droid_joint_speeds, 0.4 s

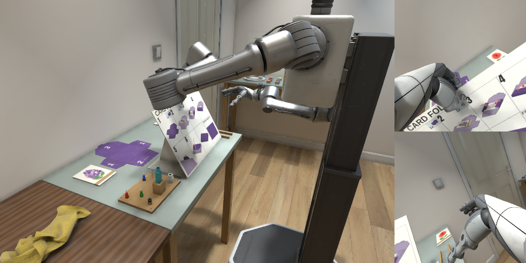R joints -30 14 -11 129 -25 -20 97, 454 -287 986, 76 51 -40, 63 -73 27, 104, tips 9 -10 133, 25 112 135, 7 113 135, -11 113 131. L joints 61 40 -69 128 36 -99 94, 564 55 1053, -4 0 -100, -100 -4 4, 6, tips 18 -44 131, 24 -63 133, 6 -67 134, -11 -70 131. Torso joints 827. Base. Camera 17 1012 1398, 39 -82 -41, -90 -44 1

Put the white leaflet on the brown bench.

[0.00, 0.00, 0.00, 0.00, 0.00, 0.00, 0.00, 0.00, 0.000, 0.000, 0.000, 0.000, 0.000, 0.000, 0.000, 0.000, 0.000, 0.000, 0.000, 0.000, 0.00, 0.00, 0.00, 0.00, 0.00, 0.00, 0.00, 0.79, -0.002, 0.007, 0.000, 0.000, 0.000, 0.000, 0.000, 0.005, -0.001, 0.000, 0.000, 0.000, 0.000, 0.000, 0.000, 0.000]
